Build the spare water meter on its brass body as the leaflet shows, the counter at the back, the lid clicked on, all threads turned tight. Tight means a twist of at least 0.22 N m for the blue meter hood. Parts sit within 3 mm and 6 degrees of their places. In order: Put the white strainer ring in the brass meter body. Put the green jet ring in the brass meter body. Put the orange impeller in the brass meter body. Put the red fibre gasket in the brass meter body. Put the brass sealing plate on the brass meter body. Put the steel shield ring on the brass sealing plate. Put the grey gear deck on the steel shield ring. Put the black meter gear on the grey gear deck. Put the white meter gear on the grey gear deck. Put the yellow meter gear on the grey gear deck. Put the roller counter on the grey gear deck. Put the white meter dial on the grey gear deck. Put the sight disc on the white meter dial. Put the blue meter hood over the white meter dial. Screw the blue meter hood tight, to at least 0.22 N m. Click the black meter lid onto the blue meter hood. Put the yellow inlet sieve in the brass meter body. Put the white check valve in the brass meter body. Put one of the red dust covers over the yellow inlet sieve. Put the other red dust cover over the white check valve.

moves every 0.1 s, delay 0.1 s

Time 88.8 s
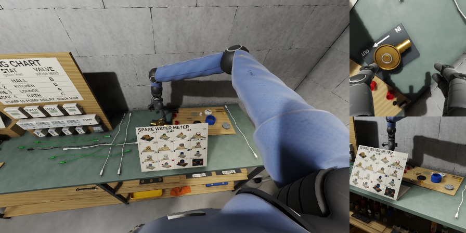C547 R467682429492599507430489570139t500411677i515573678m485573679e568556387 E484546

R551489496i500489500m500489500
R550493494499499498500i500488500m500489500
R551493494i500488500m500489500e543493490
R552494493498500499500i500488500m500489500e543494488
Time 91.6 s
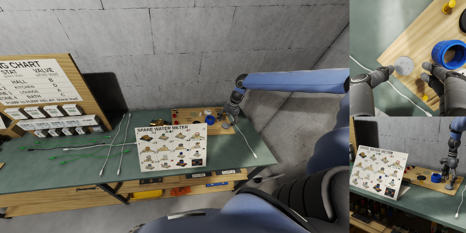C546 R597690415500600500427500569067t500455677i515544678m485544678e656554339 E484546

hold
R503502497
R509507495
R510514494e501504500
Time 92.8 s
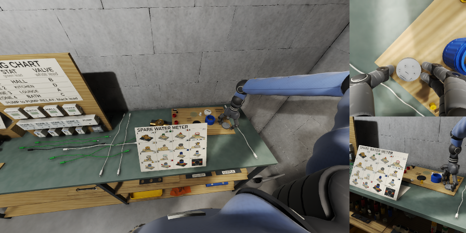C546 R601699414500600500427500569066t500455677i515544678m485543678e656556339 E484546

Rm500488500
Rt500501500i500500501m500499500
R499499498t500504498i500500499m500498499
Rt500509498i500496499m500495499
Rt500509498i500494499m500493499
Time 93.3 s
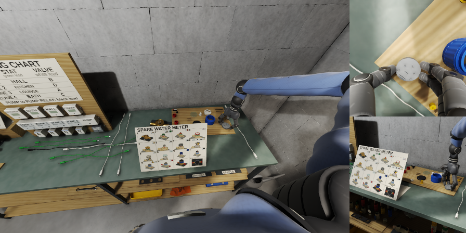C546 R601699414500600500427500569056t500461676i515539678m485539678e656556339 E484546

Rt500510498i500492499m500491498
R499498499t500510498
R499496499
R500492499
R500486499
R499482499
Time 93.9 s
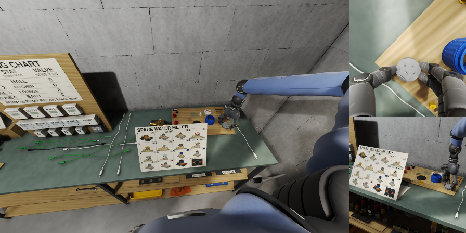C547 R601697414500600500427500569055t500461676i515538678m485539678e657555338 E484546

R499480499
R499482499
R499488499
hold
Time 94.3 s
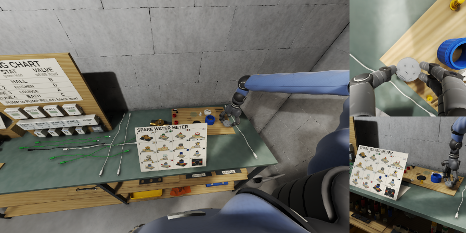C546 R601691414500600500427500569055t500461676i515538678m485539678e658554336 E484546

hold
R496497499
R482488497500498500500
R466480496500497500500
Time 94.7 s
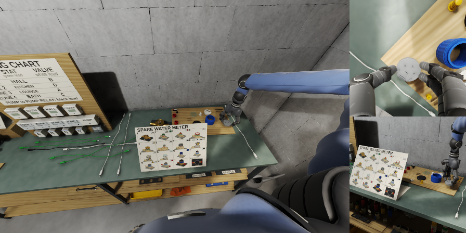C547 R600689414500600500427500569055t500461676i515538678m485539678e657553337 E484546

R454477497500494500500
R448479499500492500500
R446483500499490500500e473487529
R444487501499489500500e468488532
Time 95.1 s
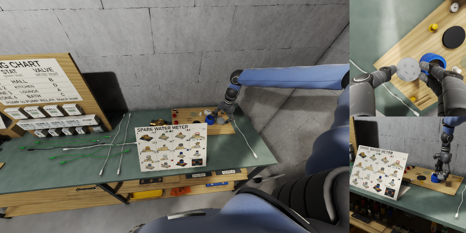C546 R580681413500600500421500561055t500461676i515538678m485539678e649550346 E484546

R443489503500487500500e467492531
R444493502500486500500e467497529
R444493504500486500500e463497530
R444495505500486500500e460499530
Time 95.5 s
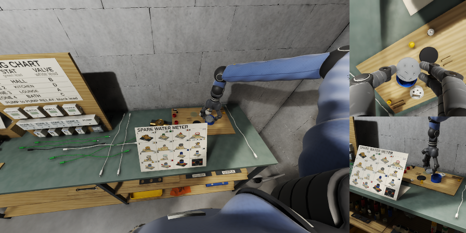C547 R557677414500600500411500545055t500461676i515538678m485539678e634546359 E484546

R443496505500485500500e459499529
R443498505500485501500e458500527
R443499505500485501500e455501526
R444501505500485500500e453502525
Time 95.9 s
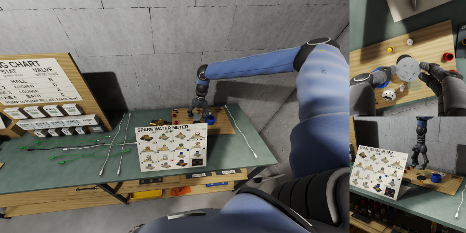C547 R535677417500600500404500527055t500461676i515538678m485539678e620546368 E484546

R444499505501485500500e452501523
R444499506501485501500e454500520
R444500505500485501500
R444500505500486500500
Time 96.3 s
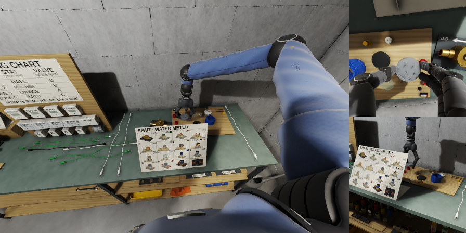C547 R509678420500600500400500502055t500461676i515538678m485539678e595546380 E484546

R444499505501486500500
R444499505501487501500e449502512
R444500505500488501500e447501511
R443500505500488500500
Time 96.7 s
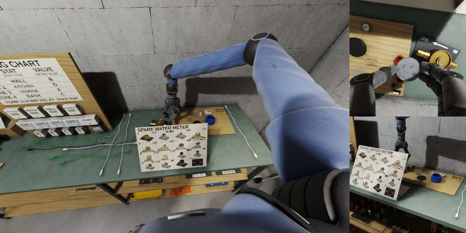C547 R485676423500600499402500482055t500461676i515538678m485539678e573544386 E484546

R443500506501489500500
R444505504501491500500
R447504505501493501500
R452506504501495501500e452508500
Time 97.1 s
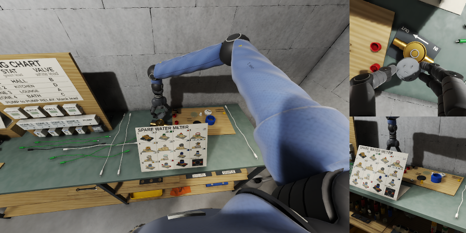C547 R462680425500600499406500467055t500461676i515538678m485539678e550549387 E484546

R468509502e465508499
R484508500501499500500e481511499
R496505499e494510500
Re498505500
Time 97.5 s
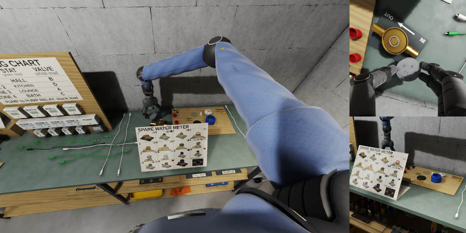C547 R450684426500600499407500463055t500461676i515538678m485539678e541551387 E484546

hold
hold
hold
hold
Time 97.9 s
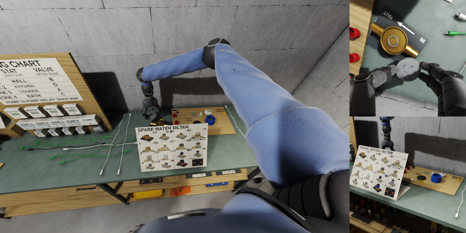C547 R450684427500600500407500463055t500461676i515538678m485539678e540551387 E484546

hold
R500498499
hold
hold
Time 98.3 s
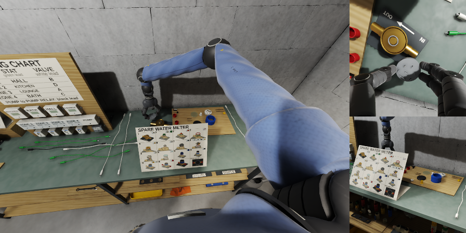C547 R450684427500600500407500464055t500461676i515538678m485539678e541551387 E484546

hold
R506491493500499500500
R515485487500497500500
R525486480500494500500
R531494475500493500500
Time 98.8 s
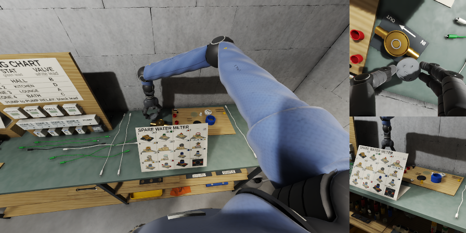C547 R453681424500600500408500462055t500461676i515538678m485539678e545549387 E484546

R529501476500494500500e527495499
R523505481499495500500e521500499
R512507488e509505500
R504509495e501508500
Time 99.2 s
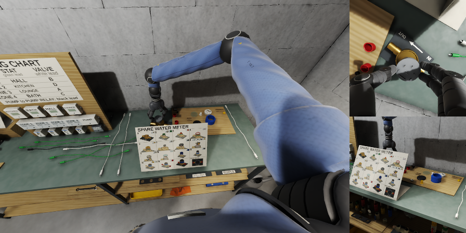C547 R466681415499600500412500453055t500461676i515538678m485539678e559546387 E484546

R499506498500500499500e495506500
hold
hold
hold
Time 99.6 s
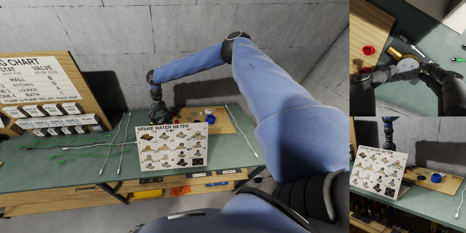C547 R466681414500600500412500453055t500461676i515538678m485539678e559545387 E484546

hold
hold
hold
R499499499
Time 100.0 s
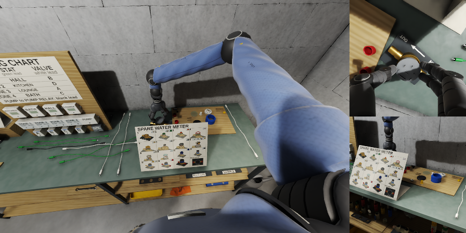C547 R466682415500600500412500453055t500461676i515538678m485539678e558545387 E484546

R499499498
hold
hold
hold
R499504499
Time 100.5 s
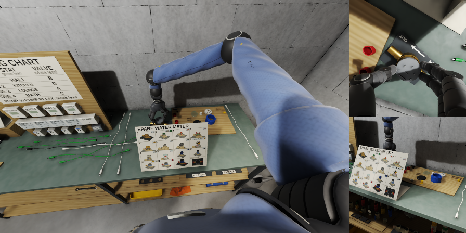C547 R466682414500600500412500453055t500461676i515538678m485539678e558545387 E484546

R499508499
R499509498
R499506499
R500503499e499502501
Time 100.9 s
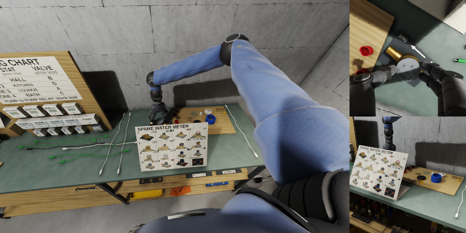C547 R466686414500600500412500453055t500461676i515538678m485539678e557548387 E484546

hold
hold
hold
hold
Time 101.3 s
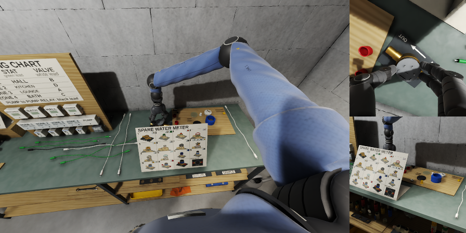C547 R466688414500600500412500453055t500461676i515538678m485539678e557550388 E484546

hold
Rt500505499i500496499m500496499
Rt500499500i500499500m500499500
Rt500498500i500502500m500501500
Rt500498500i500503500m500503500
Rt500497500i500504500m500504500
hold
Ri500502500
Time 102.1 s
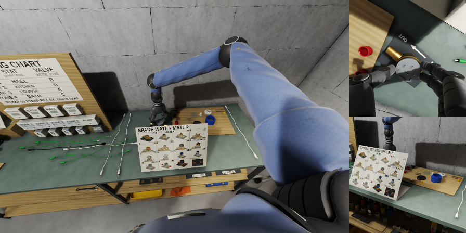C547 R466688414500600500412500453064t500456676i515542678m485543678e557550387 E484546

hold
Rt500499500i500501500
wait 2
Rt500497501i500503501m500503501
Rt500486504i500514504m500514504
Rt500473504i500531503m500531503
Rt500462500i500535500m500535500
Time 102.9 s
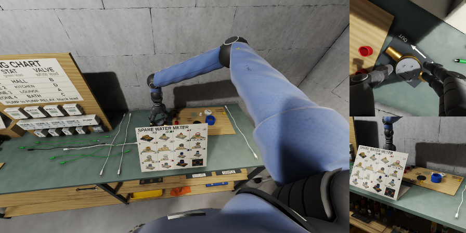C547 R466688414500600500412500453094t500441680i515558682m485558682e557550387 E484546

Rt500469498i500532497m500532497
Rt500483497i500520497m500520497
Rt500490497i500510498m500510498
hold
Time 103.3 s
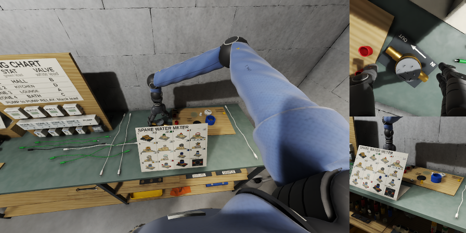C547 R466688414500600500412500453152t500412678i515590679m485590679e557550387 E484546

Rt500497499
R499493499
R499482499t500501500
R502475502500502500500t500509500i500492500m500492500
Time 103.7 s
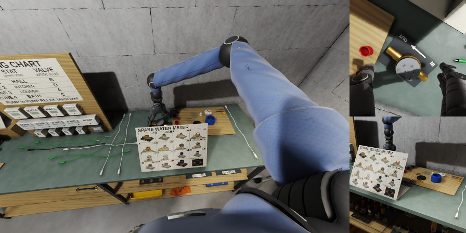C547 R466685414500600500412500453152t500408677i515590678m485591678e558548387 E484546

R507478506500504500500t500512500i500488500m500488500
R511484511500505500500t500511499i500490499m500490499
R513490515500506500500t500508499i500490499m500490499
R514493516500507500500t500507499i500490499m500490499e508498499
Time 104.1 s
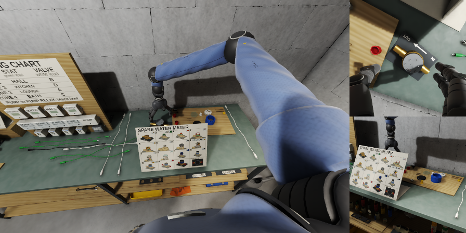C547 R470679418500600500409500458135t500421677i515578678m485578678e561545387 E484546

R515495516500508500500t500506500i500489500m500489500e507499499
R515496516500509500500t500506500i500488500m500488500
R516497517500510500500t500507500i500487500m500488500
R516498517500510499500t500508500i500488500m500488500
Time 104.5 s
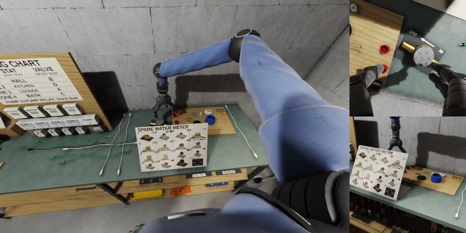C547 R476676426500600500405499470113t500429677i515564678m485564678e566543386 E484546

R516500516501510499500t500508500i500488500m500488500
R515502516501511500500t500508500i500488499m500488500
R516504516500511500500t500509500i500488494m500488494
R516505515500511500500t500510500i500488488m500488489
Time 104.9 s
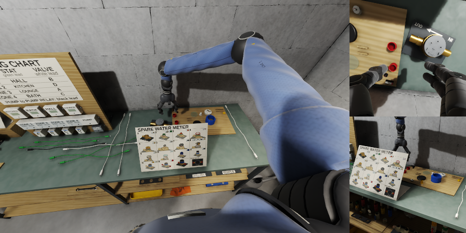C547 R484678434500600500401500487084t500440677i515546676m485547677e570546386 E484546

R515506515501511500500t500510500i500487484m500487483e504507500
R515506515501511500500t500510499i500489488m500489488
R514507514500510500500t500512491i500489494m500489493
R515510513500509500500t500512486i500490498m500490498
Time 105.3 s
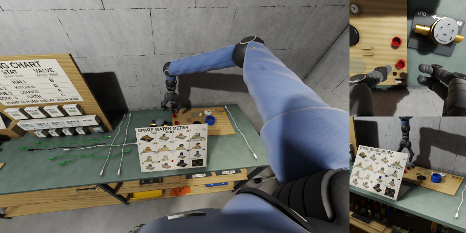C547 R491683441500600500400500504055t500454674i515531660m485531661e572550386 E484546

R515509514501508500500t500512485i500493500
R515508514501508499500t500510490i500495500m500495500
R515509514500507499500t500508495i500495500m500495500
R514510513500505500500t500506499
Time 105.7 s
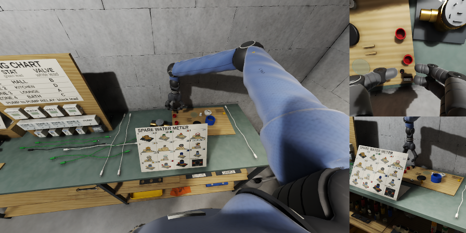C547 R497687448500600499401500515032t500468659i515523660m485523660e573554386 E484546

R514511513501504500500t500505500i500498500
R511507510t500506500
R505503504t500503500i500499500
Rt500503499i500497499m500498499
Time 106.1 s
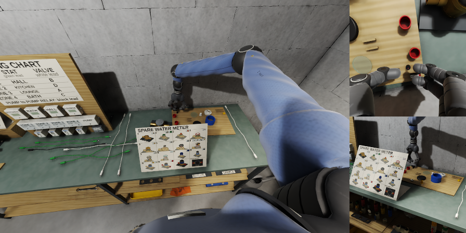C547 R502691452500600500402500519024t500474659i515521660m485520660e574557385 E484546

Rt500501500i500499500m500499500
Rt500503499i500499499m500498499
Rt500503500i500502500m500501500
hold
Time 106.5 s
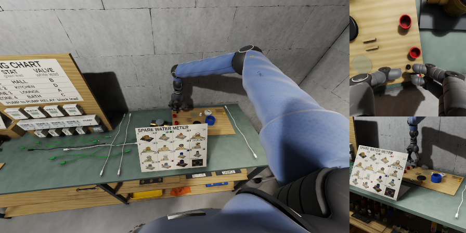C547 R502691452500600500402500519020t500476658i515519659m485519659e574557385 E484546

R500498499m500501501
hold
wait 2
R498507499
R497515500
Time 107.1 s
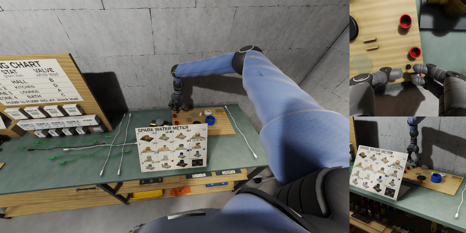C547 R502691452500600500402500519020t500478658i515521660m485520660e574558385 E484546

R498520500e488515502
R498518500e490514501
R499518499e490513501
R500516498e493514500
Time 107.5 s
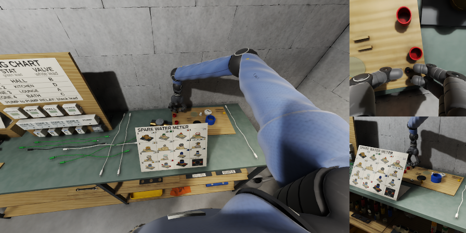C547 R501699453500600500402500519020t500478658i515521660m485520660e570562386 E484546

R500512497e494513500
R500506499e495510500
R499501500e495505500
hold
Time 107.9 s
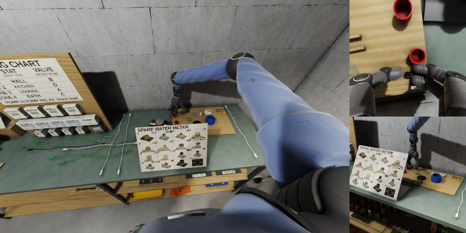C547 R501704453500600500402500518020t500478658i515521660m485520660e570565386 E484546

hold
hold
Rt500504500i500496500m500496500
Rt500505500m500495500
Ri500496500m500495500
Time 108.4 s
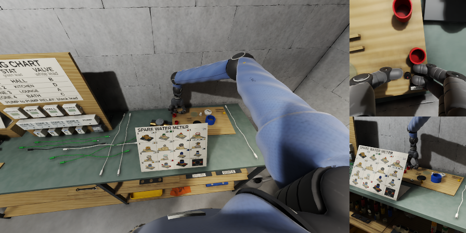C547 R501704453500600500402500518016t500480658i515519660m485518660e570564386 E484546

Rt500503500i500496500m500495500
Rt500503500i500496500m500495500
Rt500503500i500496500m500495500
Rt500498500i500496500m500500499
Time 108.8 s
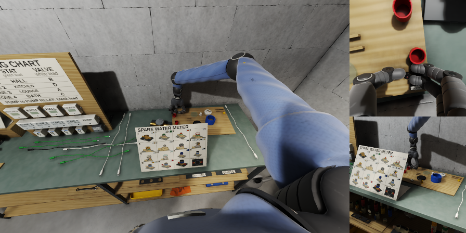C547 R501704453500600500402500518008t500483659i515514660m485514661e570564386 E484546

Ri500496500
Ri500496500m500501499
Ri500495500
Rt500502500i500501500m500499500
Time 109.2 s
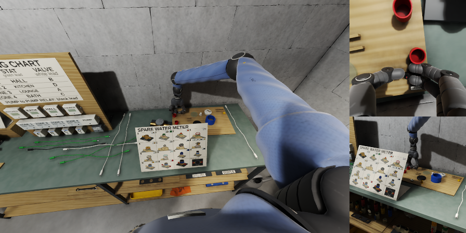C547 R501704453500600500402500519008t500482658i515510660m485514660e570564386 E484546

Rt500503499i500501499m500498499
Rt500503499
hold
hold
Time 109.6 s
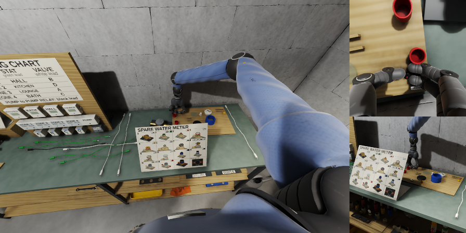C547 R501704453500600500402500519006t500483658i515510659m485514660e570564386 E484546

R500496498
R500493498
R500487499
R499483499
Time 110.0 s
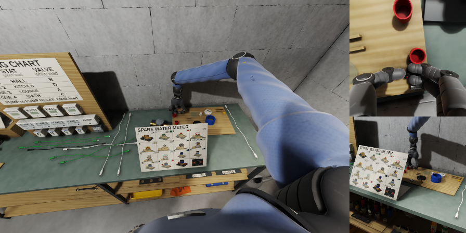C547 R501703453500600500402500519006t500483658i515510659m485514660e570564386 E484546

R499480499
R499481498
R500488499
R499495499
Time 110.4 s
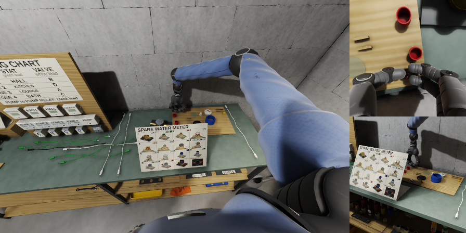C547 R501695453500600500402500519006t500483658i515510659m485514660e572559386 E484546

hold
hold
R489489485500498500500
R477480471500495500500e498488501
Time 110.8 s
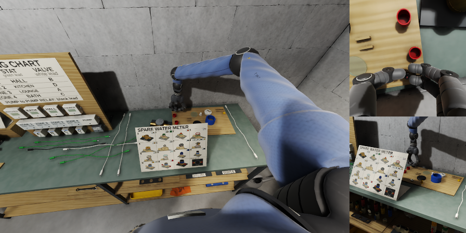C547 R501695452500600500402500518006t500483658i515510659m485514660e573558385 E484546

R470476462500491500500
R467477458500488500500
R466479457499486500500
R465482457499485500500e487488502
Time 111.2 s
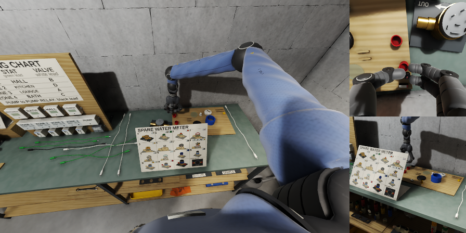C547 R488686437500600501400500504006t500483658i515510659m485514660e572552386 E484546

R465487457499485500500e481490502
R464491456499485500500e480493502
R465497456499487500500
R468502460500490500500
